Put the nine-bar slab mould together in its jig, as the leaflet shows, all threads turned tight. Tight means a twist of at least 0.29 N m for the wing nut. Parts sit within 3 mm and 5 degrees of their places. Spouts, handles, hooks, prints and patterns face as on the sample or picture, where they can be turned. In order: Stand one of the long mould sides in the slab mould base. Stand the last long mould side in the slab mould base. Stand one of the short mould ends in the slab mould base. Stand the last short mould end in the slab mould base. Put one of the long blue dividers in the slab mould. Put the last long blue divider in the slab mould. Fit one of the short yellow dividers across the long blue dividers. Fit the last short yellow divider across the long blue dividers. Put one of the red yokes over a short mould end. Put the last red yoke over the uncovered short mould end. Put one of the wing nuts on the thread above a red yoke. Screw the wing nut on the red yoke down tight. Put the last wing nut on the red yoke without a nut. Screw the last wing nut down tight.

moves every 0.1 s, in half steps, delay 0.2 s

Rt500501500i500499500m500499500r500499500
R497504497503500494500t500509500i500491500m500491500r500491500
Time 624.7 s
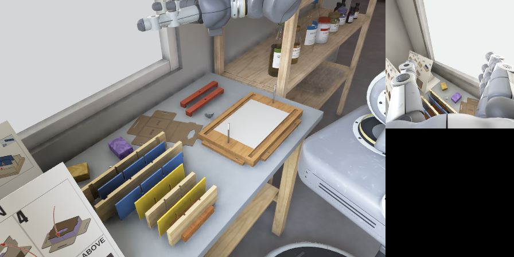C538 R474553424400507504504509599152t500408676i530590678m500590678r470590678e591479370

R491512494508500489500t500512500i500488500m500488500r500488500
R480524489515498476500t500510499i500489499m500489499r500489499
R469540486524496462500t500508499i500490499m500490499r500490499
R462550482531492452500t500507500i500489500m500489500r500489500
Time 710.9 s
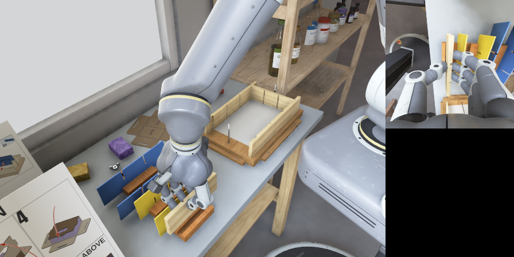C538 R487636359493600506425490566006t500484675i530513678m500513678r470513678e551490353

R499484499
R499494499
hold
hold
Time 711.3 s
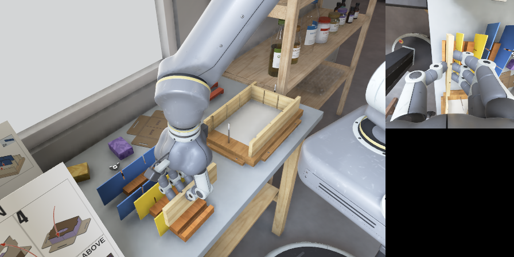C538 R487629359493600506425491566006t500484675i530513678m500513678r470513678e558487355

hold
R500486503500502500500
R504474510500506500500
R515468534500518500500
R525470561500532500500
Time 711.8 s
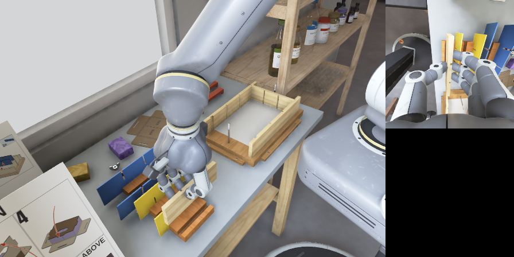C538 R487627360493600506426491567006t500484675i530513678m500513678r470513678e559486355

R532480582500546500500
R538492593501554499500
R536500597503556500500
R538500599503554500500
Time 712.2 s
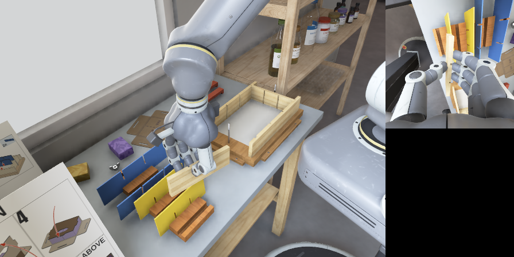C538 R493622374495600508447491584006t500484675i530513678m500513678r470513678e565483359

R538500599501554499500
R539500597501556499500
R538500599503556500500e489504509
R538500599503554500500
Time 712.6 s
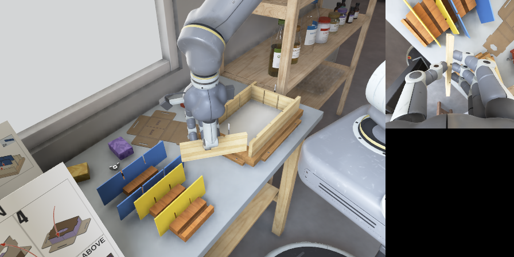C538 R501622396499600510487490599006t500484675i530513678m500513678r470513678e567483363

R536500597501554499500
R538500599501556499500
R538500599501554499500
R538502596501552499500
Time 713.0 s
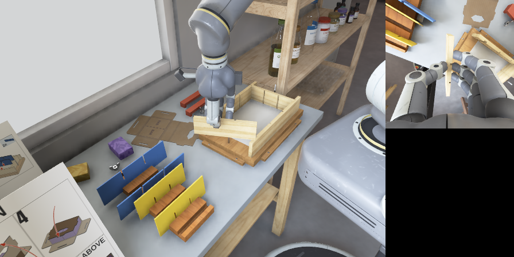C538 R510622418503599510530490595006t500484675i530513678m500513678r470513678e563484366

R531518580503544500500
R522532561503534500500
R513534532501520499500
R504528510
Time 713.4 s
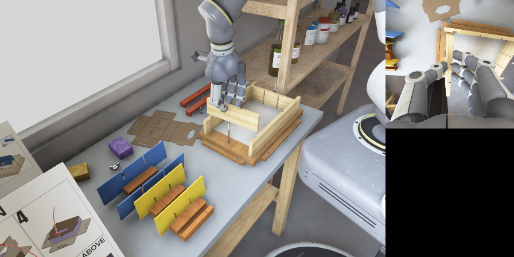C538 R518625437507599508562489578006t500484675i530513678m500513678r470513678e555487372

R500516500
hold
R500500500
hold
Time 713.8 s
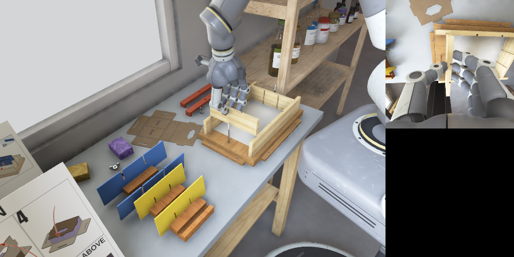C538 R519630440508599508566489574006t500484675i530513678m500513678r470513678e549491375

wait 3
R501502499501500501500
hold
R500502500503500503500
R500502500
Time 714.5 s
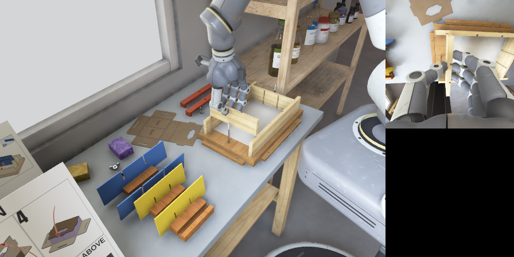C538 R519630440508599509566488574006t500484675i530513678m500513678r470513678e549491375

R501504501
R500508500
R501508499
R503504497
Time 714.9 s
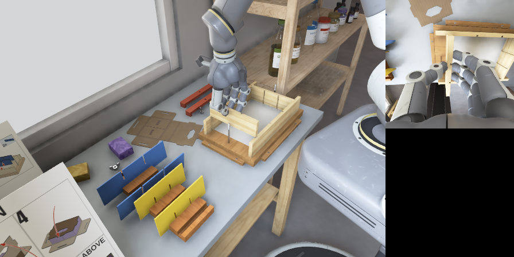C538 R519631440506599510566488574006t500484675i530513678m500513678r470513678e549491375

R501504499
R499506501497500500500
hold
R500500500499500499500
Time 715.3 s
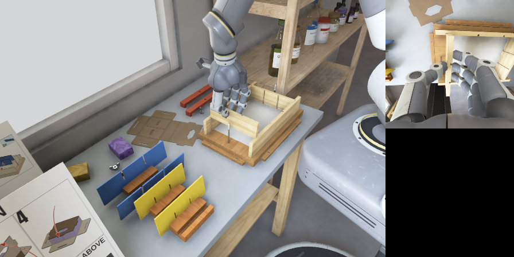C538 R519633439506599510566488574006t500484675i530513678m500513678r470513678e548491375

hold
R500500500
hold
R501510501
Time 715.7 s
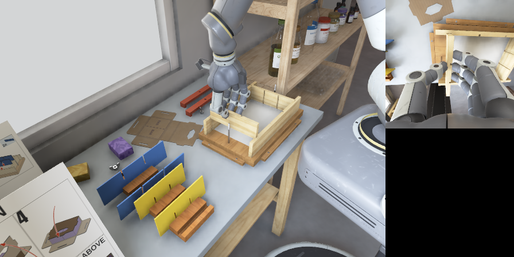C538 R519633439507599509566489574006t500484675i530513678m500513678r470513678e547492376

R500520500
R500530500
R500536500
R500538500
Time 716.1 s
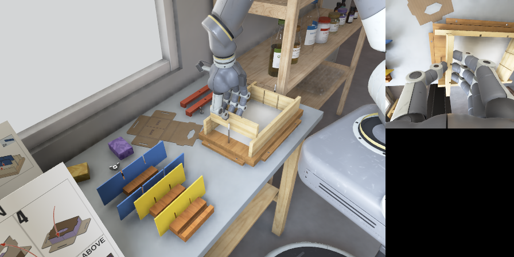C538 R519635440507599509566489574006t500484675i530513678m500513678r470513678e546493377

R500536500t500517493r500489496
R501528501
R500518500
R500510500
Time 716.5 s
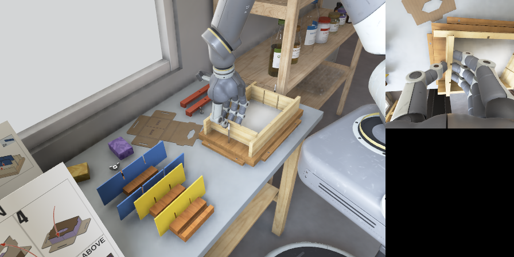C538 R519644440507599509566489574006t500484675i530513678m500513678r470513678e540497380

R500504500
R500502500
hold
hold
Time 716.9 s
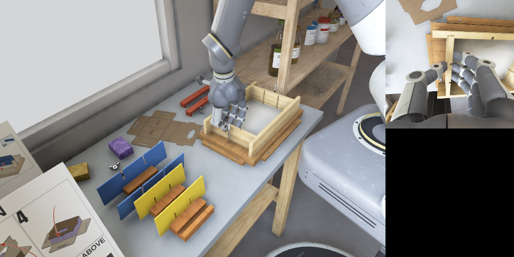C538 R519646440507599509566489574006t500484675i530513678m500513678r470513678e539498381

R500500500t500509497i500495498m500495498r500495498
R500498500t500500499i500499500m500499500r500499500
R500498500t500499500i500502500m500502500r500501500
R500494500t500498500i500503500m500503500r500503500
R500484500t500498500i500503500m500503500r500503500
R500476500
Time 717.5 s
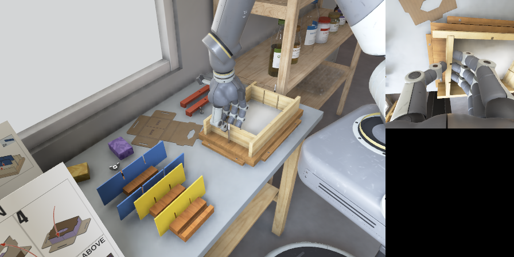C538 R519646440507599508566489574010t500482676i530515678m500515678r470514678e539498381

R501472499i500503500m500502500r500503500
R500472500
R500482500t500499500
Rm500501500
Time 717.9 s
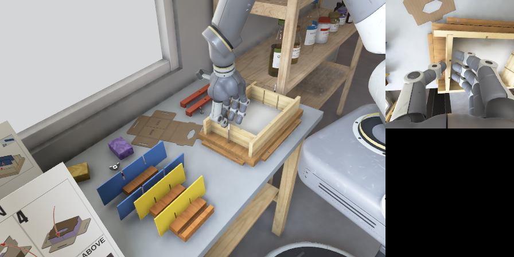C538 R519641440507599509566489574014t500480676i530518678m500517678r470518678e542496379

hold
hold
R499488499499498499500i500499500
R494476494499494499500t500505498i500497499m500498499r500497499
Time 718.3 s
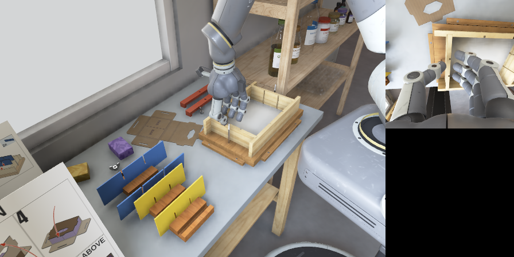C538 R519639440507599509566489574016t500479676i530519678m500518678r470519678e543494378

R479468479500482500500t500502500i500498500m500498500r500498500
R460468461500466500500t500506498i500497499m500497499r500497499
R441480443500452500500t500510496i500494498m500495498r500494498
R430494434500444500500t500499500i500500501m500500501r500500501
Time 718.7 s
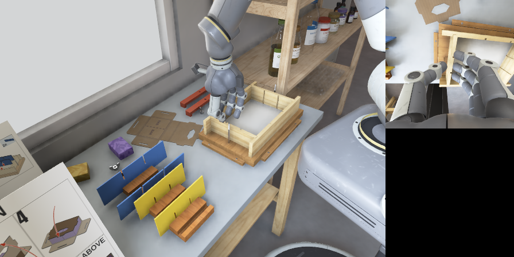C538 R515634436506599509558489581012t500482675i530517678m500517678r470517678e546492376

R426500430500440500500t500496502i500502501r500501501
R426500430499440501500
R429500430499440501500i500501500r500501500
R429500430497440500500
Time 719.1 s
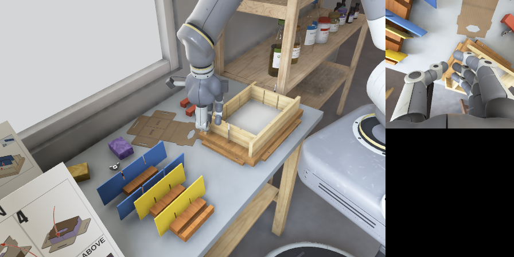C538 R500632422502599511519489598010t500483675i530516678m500516678r470516678e548491370

R427500429497440500500
R426500430499440501500
R427500432499440501500
R428502430499442501500e476514488
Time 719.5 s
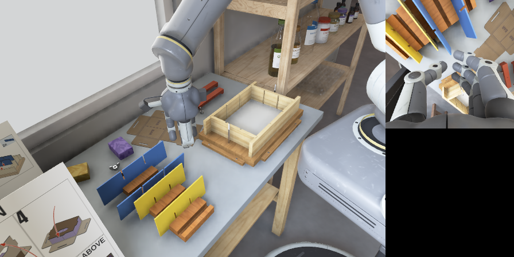C538 R483632406498599510473490596012t500482676i530516678m500517678r470516678e546492368

R431508436500444500500
R437516438500448500500
R459528462499466501500
R480538483499484501500
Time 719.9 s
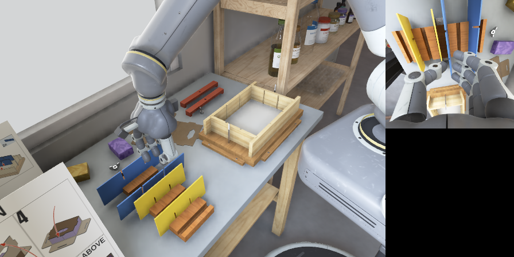C538 R467634391494600508434490574012t500482676i530516678m500517678r470516678e540495365

R496532496
R500520497499500501500
R503510500499500501500
hold
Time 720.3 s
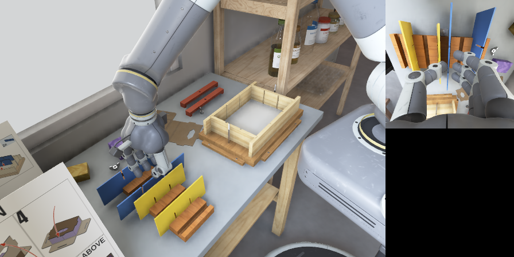C538 R463640387493600507425490566012t500482676i530516678m500517678r470516678e534500365

R500500503
hold
hold
R500510500
R499522501
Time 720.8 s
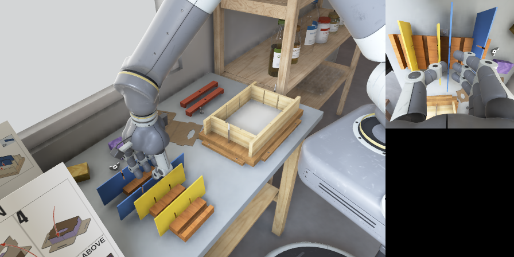C538 R463641387493600506425490566012t500482676i530516678m500517678r470516678e534500366

R499528501
R499526501
R500522500
R500518500
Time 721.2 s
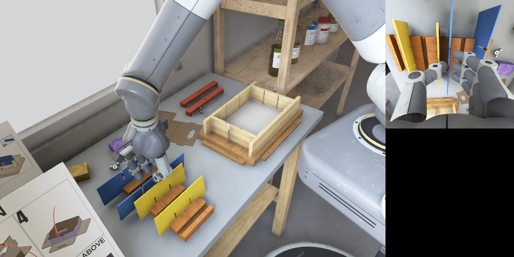C538 R463645387493600506425490566012t500482676i530516678m500517678r470516678e531502366

R500510500500500500500
R501504499
R501502499
hold
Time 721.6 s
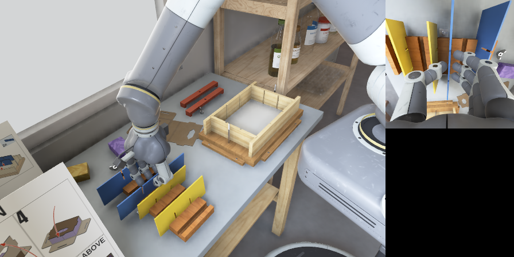C538 R463649387493600506425491566012t500482676i530516678m500517678r470516678e529504367

hold
Rt500504500i500495500m500494499r500495500
hold
Rt500504500i500495500m500494500r500495500
Rt500504500i500495500m500496500r500495500
Rt500501500i500495500m500501500r500495500
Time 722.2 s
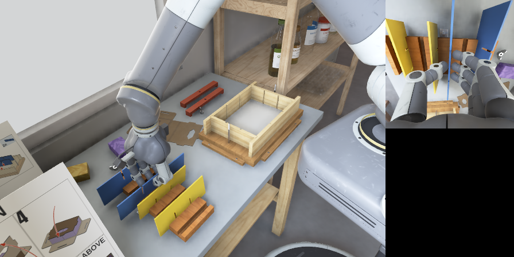C538 R463649387493600506425491566005t500485675i530513678m500513678r470513678e529505367

Rt500503499i500498499m500498499r500498499
Rt500510495i500496497m500494497r500496497
Rt500517492i500492496m500491497r500492496
R500494500t500518491i500491496m500491496r500491496
R500482500t500517492
R500466500i500491496r500491496
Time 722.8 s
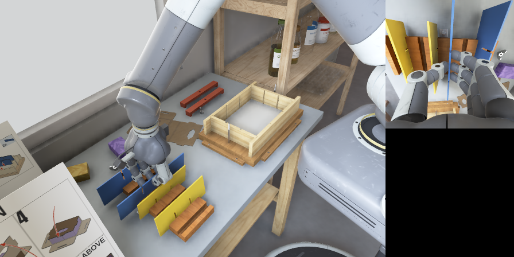C538 R463649387493600506425491566000t500488675i530510678m500510678r470510678e529505367

R503450500
R503438500
R500428500
R499436501
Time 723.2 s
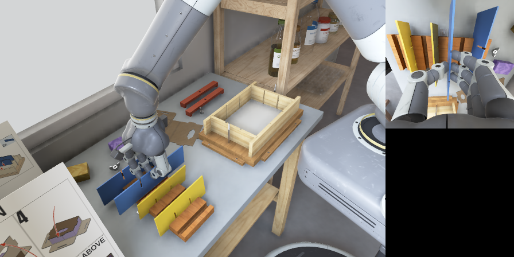C538 R463641387493600506425490566000t500488675i530510678m500510677r470510678e533501366

R499456501
R500478500
R500490500
hold
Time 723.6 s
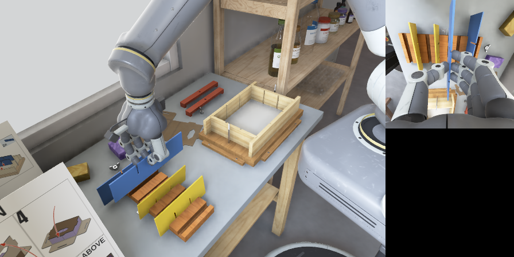C538 R463629387493600506425490566000t500488675i530510678m500510677r470510678e540495366

hold
hold
R501488501
R506474506
R523466525
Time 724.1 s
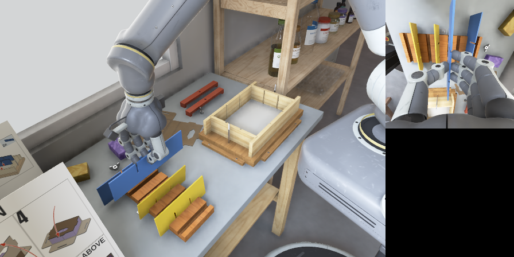C538 R463628387493600506425491566000t500488675i530510678m500510677r470510678e541495366

R543468545
R560480562
R570494571
R573500577
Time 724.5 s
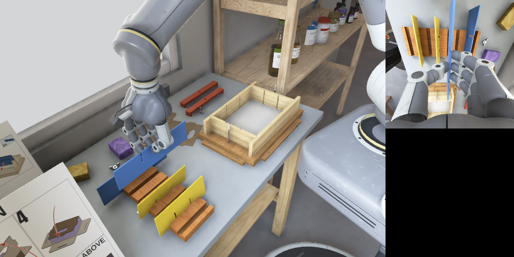C538 R468622393493600506425490566000t500488675i530510678m500510677r470510678e547491368

R573500577
R573500574500500497500
R573500574
R572498576
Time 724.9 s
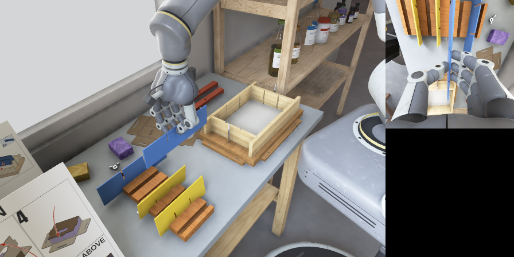C538 R484621409493600506425490566000t500488675i530510678m500510677r470510678e556487374

R573500574
R574500576
R572500576499500499500
R572500576
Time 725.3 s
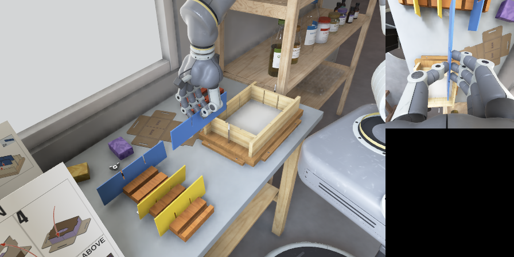C538 R500621425493600506425491566000t500488675i530510678m500510677r470510678e563485379

R572500576e512500517
R573498574
R573498574
R573500577
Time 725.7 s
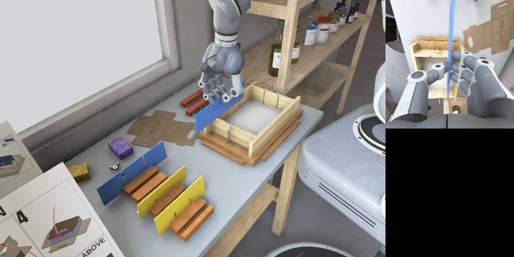C538 R516621442494600505425492566000t500488675i530510678m500510677r470510678e567484384

R572504573
R557520559500502497500
R540534542
R520536522501500499500
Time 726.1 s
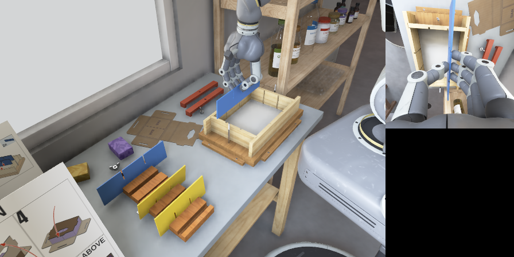C538 R532621459494600505425492566000t500488675i530510678m500510677r470510678e569485390

R507528507
R501514499
R499506499
hold
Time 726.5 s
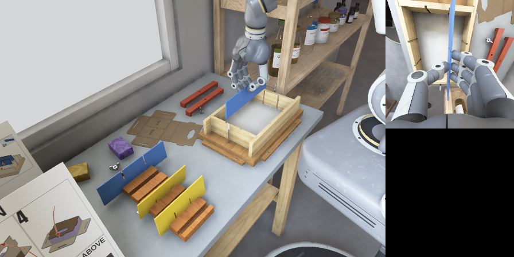C538 R538628465495600505425493566000t500488675i530510678m500510677r470510678e566488397

hold
hold
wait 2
R501502499503500500500
R501504499
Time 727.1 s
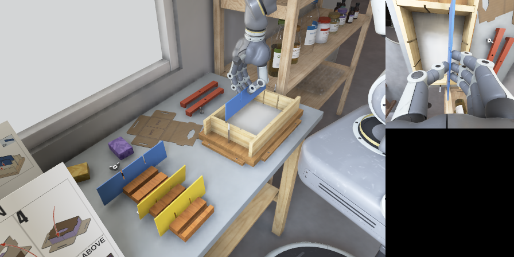C538 R538629465495600505425493566000t500488675i530510678m500510677r470510678e566489397

R501506499
R500508500
R499506499
R499504499
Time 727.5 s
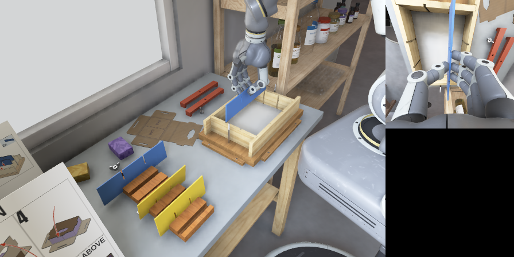C538 R538630464495600506425492566000t500488675i530510678m500510677r470510678e566489397

R499504499
R501506501499500501500
R501508501
R501508501
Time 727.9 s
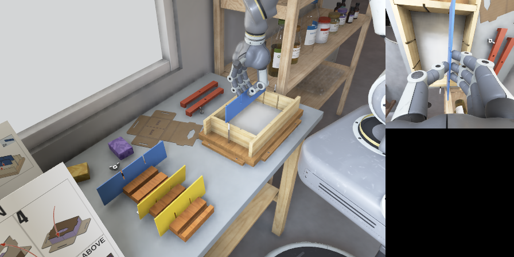C538 R538632464495600506425492566000t500488675i530510678m500510677r470510678e565489398

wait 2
R500500500
hold
R500502500
R500510500
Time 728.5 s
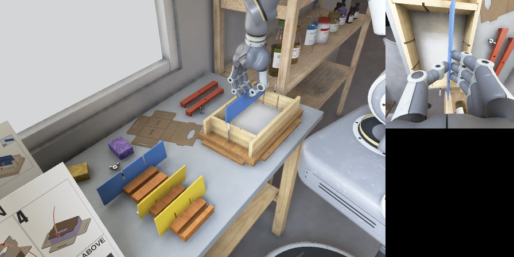C538 R538633464494600506425492566000t500488675i530510678m500510677r470510678e565490399

R500518500
R500528500
R500534500
R500536500
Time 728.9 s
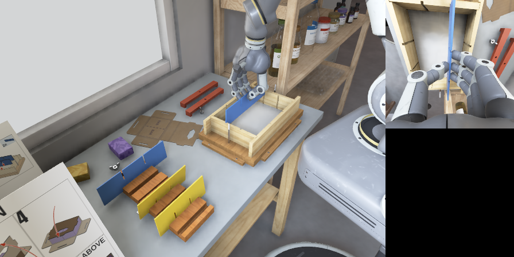C538 R538636465494600506425492566000t500488675i530510678m500510677r470510678e564491401

R500534500
R501526499
R500516500
R500508500
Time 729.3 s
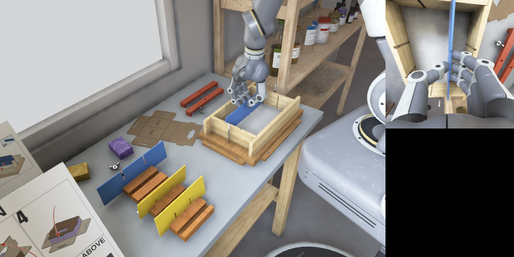C538 R538644465494600506425492566000t500488675i530510678m500510677r470510678e561494406

R500504500
hold
hold
R500500500t500508497i500495498m500495498r500495498
R500498500t500500501i500499500m500499500r500499500
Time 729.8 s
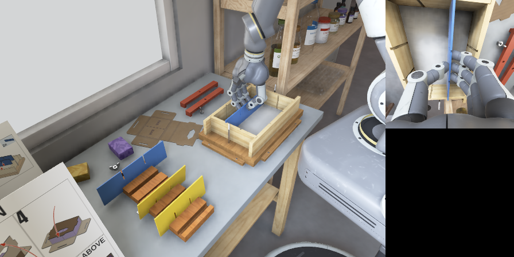C538 R538645465494600506425492566000t500488675i530510678m500510677r470510678e560495407

R500496500t500499500i500502500m500501500r500502500
R500494500t500498500i500503500m500503500r500503500
R500486500t500497499i500504499m500504499r500504499
R501476499
R501470499m500502500
